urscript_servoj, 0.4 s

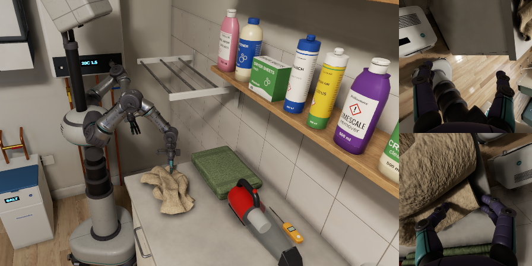R joints 146 12 -25 103 0 -41 -99, 306 -348 17, -3 -9 -100, 31 95 -9, 43, tips 0 -28 96, 8 27 97, -8 27 97. L joints 123 24 71 134 89 34 -1, 220 -49 58, 10 -58 -81, -45 -75 49, 83, tips 0 50 96, 8 -49 97, -8 -49 97. Torso joints 275. Camera -66 -1328 843, 40 76 -51, 90 -43 6
servoj([2.5468, 0.2102, -0.4441, 1.7970, -0.0079, -0.7094, -1.7327]) # right
rq_move(122) # right
set_thumb([0.000, -0.028, 0.096]) # right
set_index([0.008, 0.027, 0.097]) # right
set_middle([-0.008, 0.027, 0.097]) # right
servoj([2.1503, 0.4176, 1.2384, 2.3327, 1.5603, 0.5994, -0.0112]) # left
rq_move(0) # left
set_thumb([0.000, 0.050, 0.096]) # left
set_index([0.008, -0.049, 0.097]) # left
set_middle([-0.008, -0.049, 0.097]) # left
set_torso([0.275])

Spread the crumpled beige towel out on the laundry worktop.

servoj([2.5379, 0.2153, -0.4411, 1.7995, -0.0099, -0.6973, -1.7307]) # right
rq_move(120) # right
servoj([2.1509, 0.4167, 1.2382, 2.3329, 1.5584, 0.5998, -0.0095]) # left
